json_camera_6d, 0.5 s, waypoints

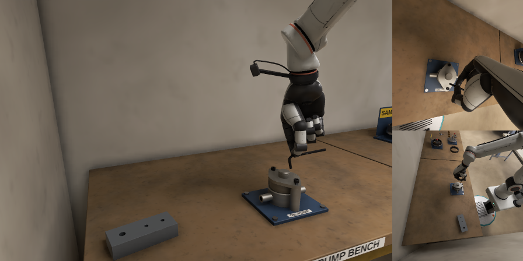R 261 70 686, 5 98 -20, 21 18 96, 0, tips 24 55 154, 26 75 156, 9 64 89, -14 61 79, -31 59 72. Base. Camera 399, -3 -97 -26
{"arm": {"position": [0.261, 0.070, 0.686], "rotation": [-0.977, 0.090, 0.195, 0.209, 0.183, 0.961], "gripper": 0.000, "thumb": [0.024, 0.055, 0.154], "index": [0.026, 0.075, 0.156], "middle": [0.009, 0.064, 0.089], "ring": [-0.014, 0.061, 0.079], "little": [-0.031, 0.059, 0.072]}, "base": [0.000, 0.000, 0.000]}

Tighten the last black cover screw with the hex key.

{"arm": {"position": [0.266, 0.076, 0.678], "rotation": [-0.961, 0.161, 0.223, 0.249, 0.164, 0.954], "gripper": 0.000, "thumb": [0.025, 0.061, 0.151], "index": [0.027, 0.069, 0.153], "middle": [0.009, 0.064, 0.089], "ring": [-0.014, 0.061, 0.079], "little": [-0.030, 0.059, 0.072]}, "base": [0.000, 0.000, 0.000]}
